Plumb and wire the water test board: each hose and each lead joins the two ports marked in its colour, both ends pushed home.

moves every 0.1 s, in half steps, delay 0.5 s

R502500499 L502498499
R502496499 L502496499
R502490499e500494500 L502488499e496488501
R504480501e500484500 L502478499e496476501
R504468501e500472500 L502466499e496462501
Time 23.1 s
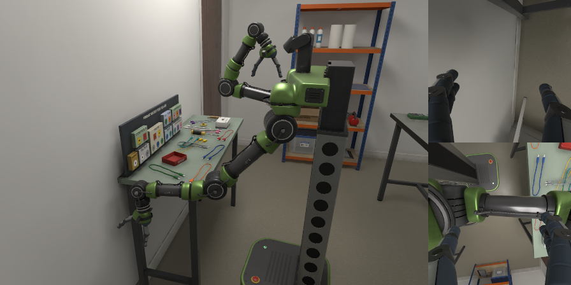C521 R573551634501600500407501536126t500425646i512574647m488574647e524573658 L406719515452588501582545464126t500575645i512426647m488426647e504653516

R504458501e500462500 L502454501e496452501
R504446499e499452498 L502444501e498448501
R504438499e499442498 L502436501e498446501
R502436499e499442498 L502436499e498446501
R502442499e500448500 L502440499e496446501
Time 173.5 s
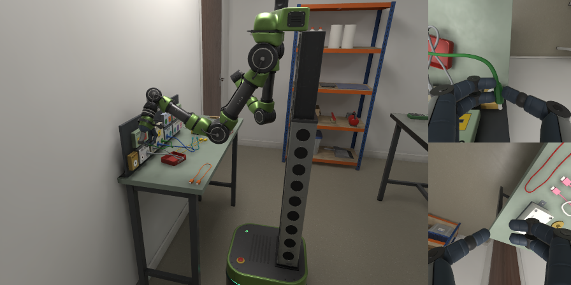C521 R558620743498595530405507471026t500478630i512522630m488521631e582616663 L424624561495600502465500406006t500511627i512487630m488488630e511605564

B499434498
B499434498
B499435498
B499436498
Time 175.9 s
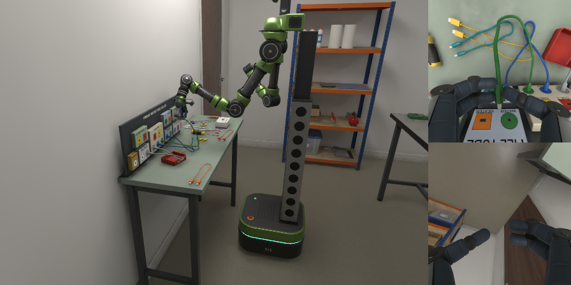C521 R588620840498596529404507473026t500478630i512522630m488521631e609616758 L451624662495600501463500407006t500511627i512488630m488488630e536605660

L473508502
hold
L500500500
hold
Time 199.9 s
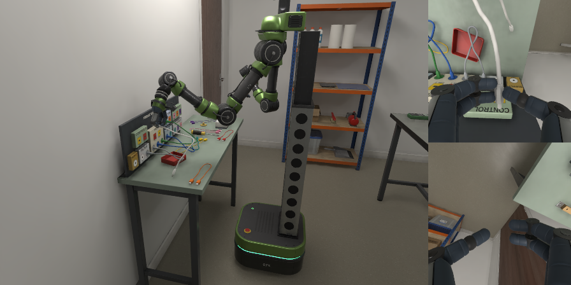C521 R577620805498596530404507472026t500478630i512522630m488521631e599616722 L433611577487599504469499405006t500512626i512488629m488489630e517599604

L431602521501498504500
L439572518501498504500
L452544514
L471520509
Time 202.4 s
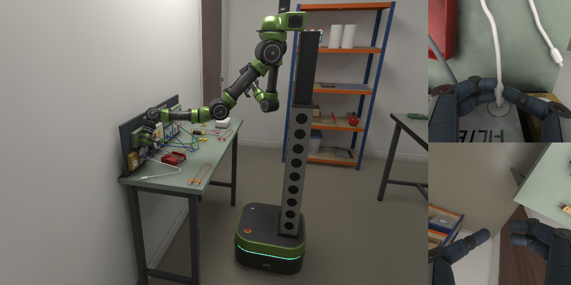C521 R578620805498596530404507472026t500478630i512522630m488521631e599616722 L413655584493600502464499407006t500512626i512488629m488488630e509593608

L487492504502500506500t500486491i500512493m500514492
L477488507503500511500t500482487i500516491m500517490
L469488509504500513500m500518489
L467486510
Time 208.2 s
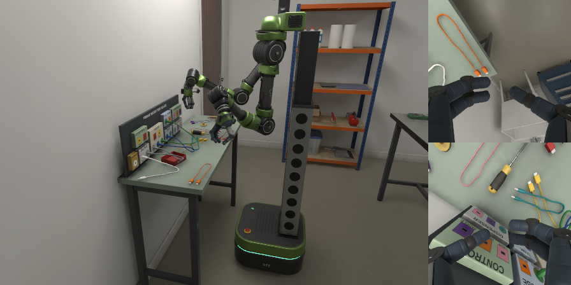C521 R457618706495600501548504412026t500478630i512522630m488521631e545598708 L509620553484596475569493428027t500522629i512479631m488479630e569616614

B500511500
B500517500
B500523500
B500529500
B500535500
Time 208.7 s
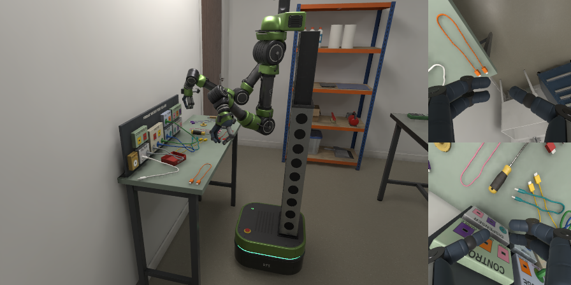C521 R457618705495600501548503412026t500478630i512522630m488521631e545598707 L509620553484596475569493428027t500522629i512479631m488479630e569616613

B500539500
B500543500
B500547501
B500552501
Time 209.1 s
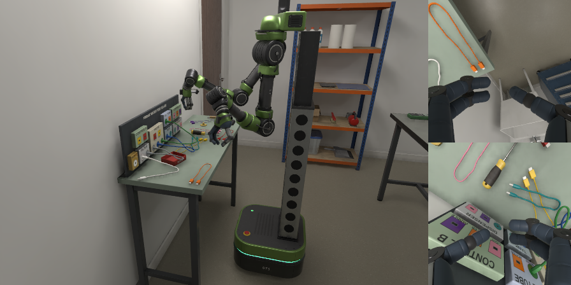C521 R455618696495600501548503412026t500478630i512522630m488521631e543598698 L506620544484596475569493428027t500522629i512479631m488479630e567616604

B500555500
B500558500
B500561500
B500563500
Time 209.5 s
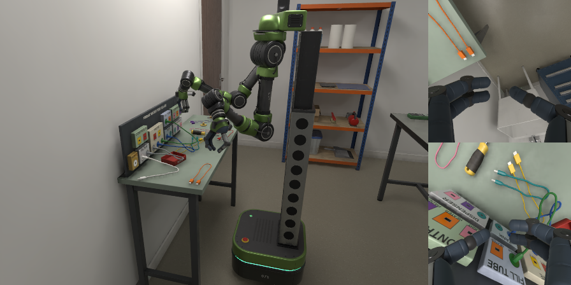C521 R450618678495600501548503412026t500478630i512522630m488521631e538598680 L502620525484596475569493428027t500522629i512479631m488479630e562616586

B499564500
B499564501
B500565501
B500565500
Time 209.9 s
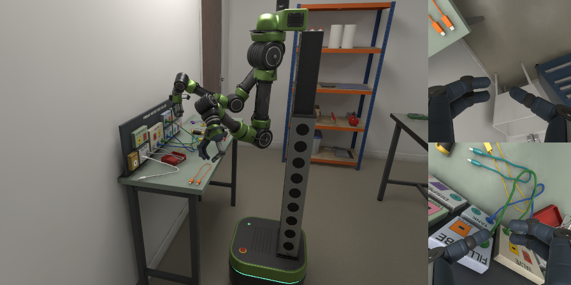C521 R444618656495600501548503412026t500478630i512522630m488521631e533598662 L496620504484596475569493428027t500522629i512479631m488479630e557616568

B500564500
B500563500
B500561500
B500559500
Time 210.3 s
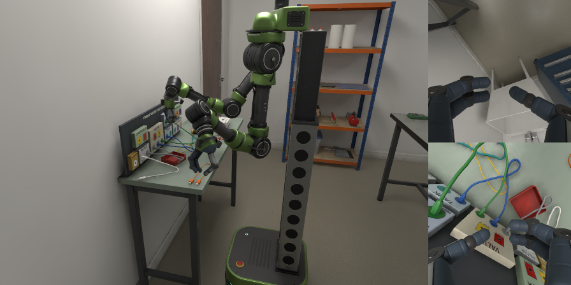C521 R436618625495600501548504412026t500478630i512522630m488521631e524598627 L488620472484596475569493428027t500522629i512479631m488479630e548616533

B500556501
B500552501
B500548500
R503500503 B500544500
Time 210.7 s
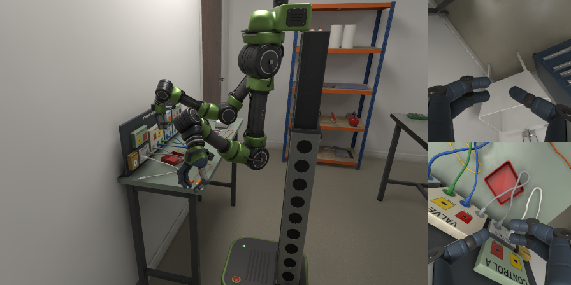C521 R429618601495600501548504412026t500478630i512522630m488521631e518598607 L481620449484596475569493428027t500522629i512479631m488479630e542616513

B500540500
B500535500
B500530500
B500525500
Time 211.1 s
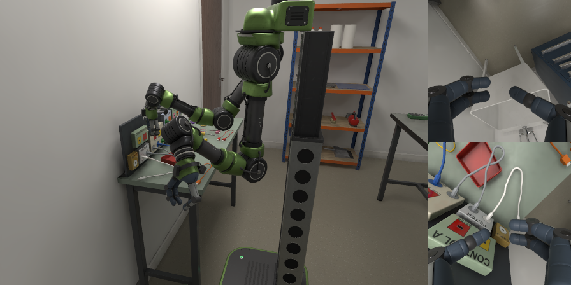C521 R423618577495600501548504412026t500478630i512522630m488521631e512598583 L475620425484596476569493428027t500522629i512479631m488479630e536616489

B500519500
B500513500
B500507500
hold
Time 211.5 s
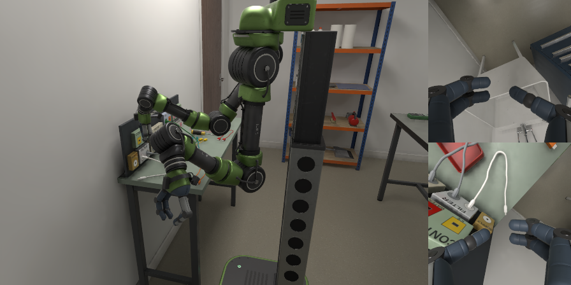C521 R418618559495600501548504412026t500478630i512522630m488521631e506598562 L470620407484596476569493428027t500522629i512479631m488479630e531616468

hold
hold
hold
hold
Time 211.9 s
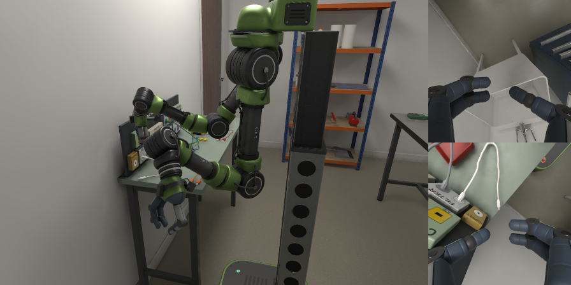C521 R417618553495600501548504412026t500478630i512522630m488521631e505598557 L469620401484596476569493428027t500522629i512479631m488479630e529616463

R504526501
R507558502
R508600506
R507628508
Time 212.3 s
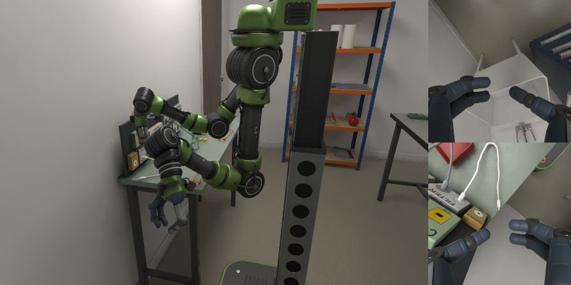C521 R417618554495600501548503412026t500478630i512522630m488521631e505598556 L469620402484596475569493428027t500522629i512479631m488479630e529616462

R497648511
R485648513
R484626509
R490596507
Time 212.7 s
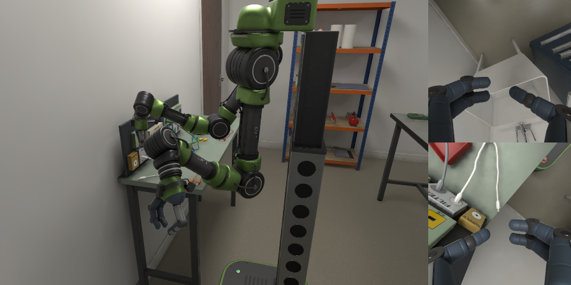C521 R417624553495600501548504412026t500478630i512522630m488521631e506599556 L469620401484596475569493428027t500522629i512479631m488479630e529616462

R497556503
R501526502
hold
hold
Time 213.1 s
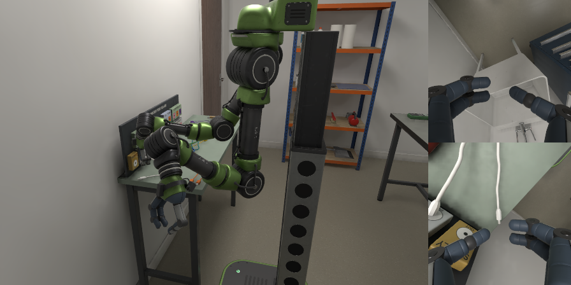C521 R415651555495600501548503412026t500478630i512522630m488521631e510602558 L469620401484596475569493428027t500522629i512479631m488479630e529616462

hold
R501516504500504500500
R502532506500508500500
R503542503500508500500
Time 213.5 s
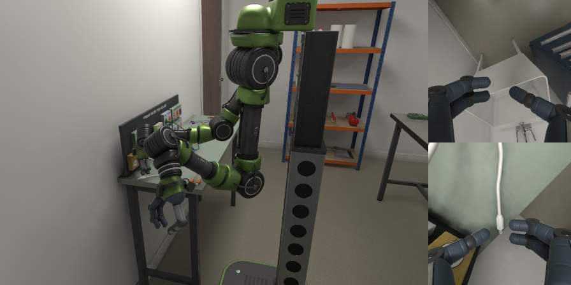C521 R414659555495600501548503412026t500478630i512522630m488521631e510602558 L469620401484596475569493428027t500522629i512479631m488479630e529616462

R503542503
R502536501
R502528501
R502516501
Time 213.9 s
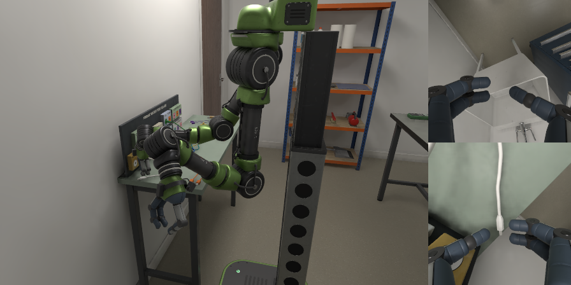C521 R415660556495600501547503412026t500478630i512522630m488521631e510602558 L469620401484596475569493428027t500522629i512479631m488479630e529616462

R502508501
hold
Ri500499501
hold
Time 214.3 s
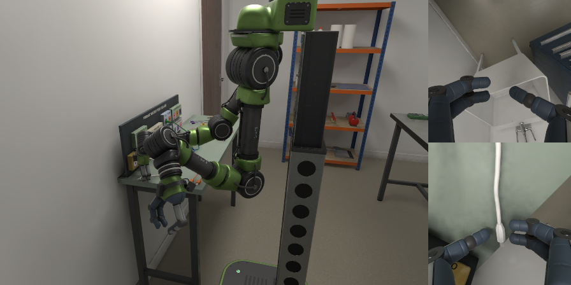C521 R414668556495600502544504410026t500478630i512522630m488521631e509601558 L469620401484596475569493428027t500522629i512479631m488479630e529616462

hold
R502504501t500505500i500495501m500495500
R502506501
Rt500505500i500495500m500495500
Rt500504500i500495500m500495500
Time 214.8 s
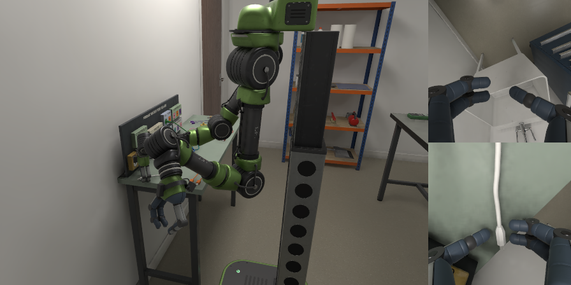C521 R414668556495600502544504410026t500478629i512521630m488521631e509601558 L469620401484596475569493428027t500522629i512479631m488479630e529616462

Rt500504501m500495500
Rt500504501i500496501m500495500
Rt500504501i500497501
R506504500t500503498i500498499m500497498
R506490500t500509495i500493497m500492496
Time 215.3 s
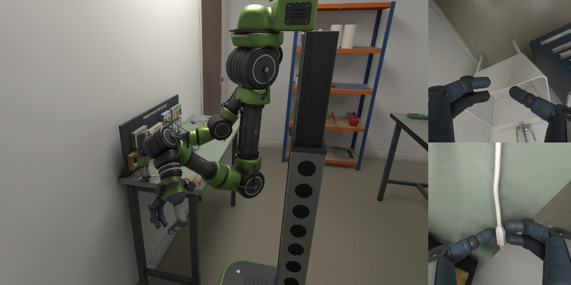C521 R414669556495600502544504410015t500483629i512515630m488516631e508601558 L469620401484596475569493428027t500522629i512479631m488479630e529616462

R506470500t500513492i500490495m500489494
R502432499
R502406501t500511493
R502422501
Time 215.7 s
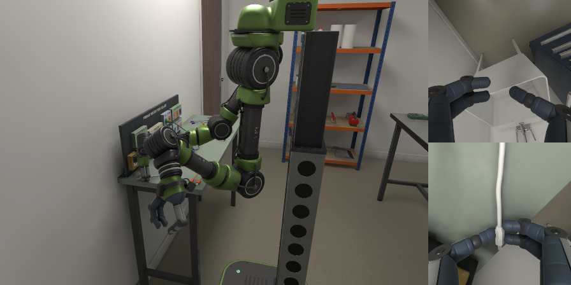C521 R414668556495600502544504410008t500487629i512512631m488513631e508601558 L469620401484596475569493428027t500522629i512479631m488479630e529616462

R504456501
R502484501
hold
hold
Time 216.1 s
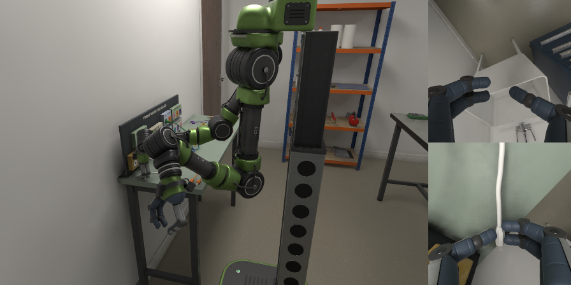C521 R414660556495600501544504411006t500488628i512511630m488512630e510602558 L469620401484596475569493428027t500522629i512479631m488479630e529616462

hold
hold
R507472502500502500500
R510446505500508500500
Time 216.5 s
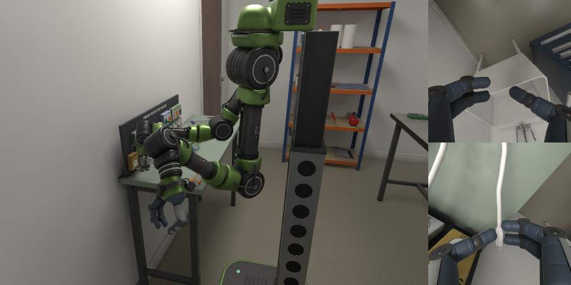C521 R415654556495600501544504410006t500488628i512511630m488512630e510602558 L469620401484596475569493428027t500522629i512479631m488479630e529616462

R520420511498530501500
R526418517496558501500
R525446526496578501500
R516488533496582501500
R496540535496570501500
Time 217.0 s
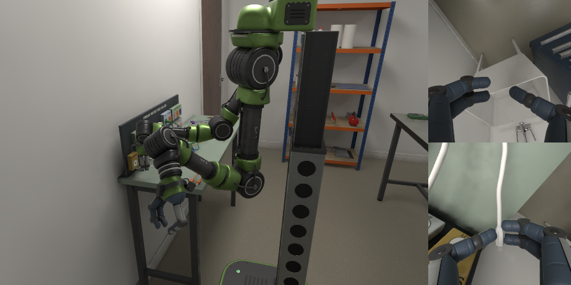C521 R415652556495600502544504410006t500488628i512511630m488512630e510602558 L469620401484596475569493428027t500522629i512479631m488479630e529616462

R478576532498550501500
R466576527498528501500
R465556521
R474528512
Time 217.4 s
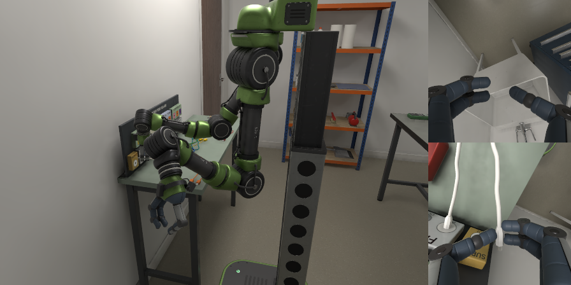C521 R418641559494600501512502401006t500488628i512511630m488512630e506599559 L469620401484596475569493428027t500522629i512479631m488479630e529616462

R487510506501502502500
hold
R502498501
hold
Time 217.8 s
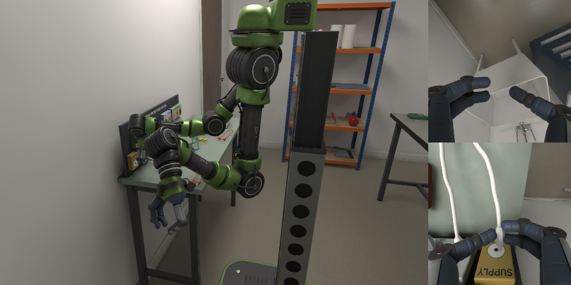C521 R415651564495600502485501401006t500488628i512511630m488512630e501596560 L469620401484596475569493428027t500522629i512479631m488479630e529616462

hold
R502498506
R498498509
R497498509
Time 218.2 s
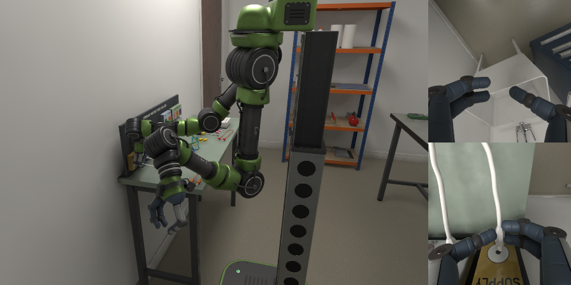C521 R411654565494600502482501402006t500488628i512511630m488512630e497593560 L469620401484596475569493428027t500522629i512479631m488479630e529616462

R493498506
R493498504
R490498503
R489498503
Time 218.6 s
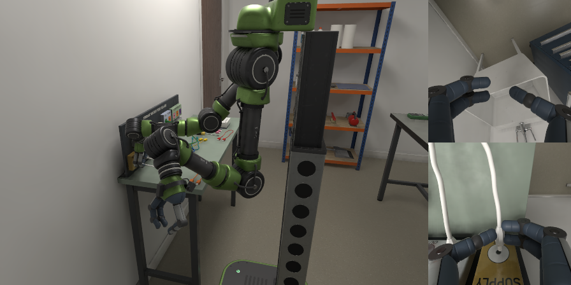C521 R411654566494600502482501402006t500488628i512511630m488512630e497593560 L469620401484596475569493428027t500522629i512479631m488479630e529616462

R487498506
R489496505
hold
hold
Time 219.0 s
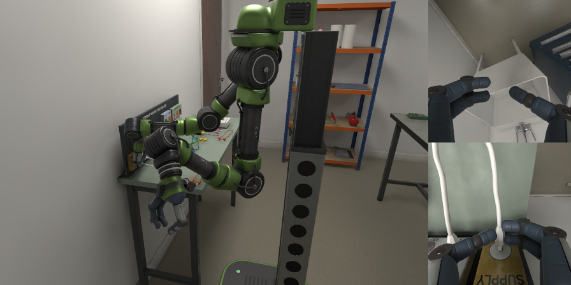C521 R410654566494600502483501402006t500488628i512511630m488512630e496592560 L469620401484596475569493428027t500522629i512479631m488479630e529616462

hold
R483494505501500504500t500515489i500487492m500486492
R477492507502500508500t500520484i500483489m500482489
R471490507501500510500
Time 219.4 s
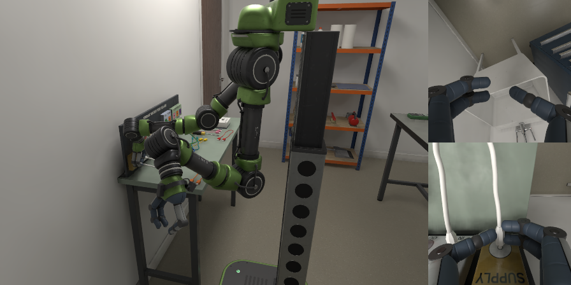C521 R409654567494600502483501402006t500488628i512511630m488512630e494590560 L469620401484596475569493428027t500522629i512479631m488479630e529616462

R469490507m500481489
R469490509500500506500
R477492507
R490494503
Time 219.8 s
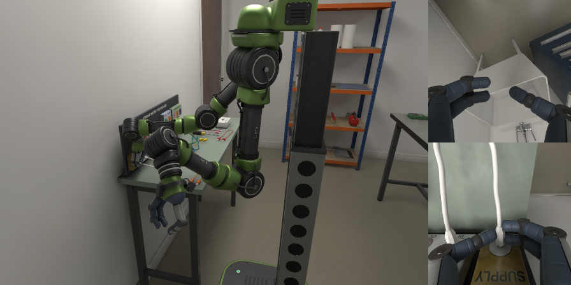C521 R408655567494600502483501402005t500489627i512511630m488512630e493589560 L469620401484596475569493428027t500522629i512479631m488479630e529616462

R502494501
R506496500
R508496500
R504496501
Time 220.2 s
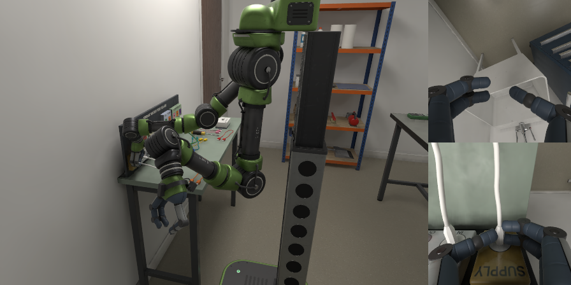C521 R406654567491600503483501402004t500490626i512511630m488511631e493589560 L470620401484596475569493428027t500522629i512479631m488479630e529616462

R499494502
hold
hold
hold
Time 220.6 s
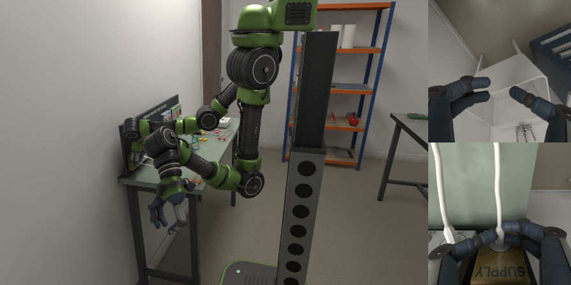C521 R407654567489599503483501402004t500490626i512511630m488511631e495590560 L469620401484596475569493428027t500522629i512479631m488479630e529616462

hold
R501498502m500482488
Rt500512491i500489493m500488492
Rt500499499i500501498m500500497
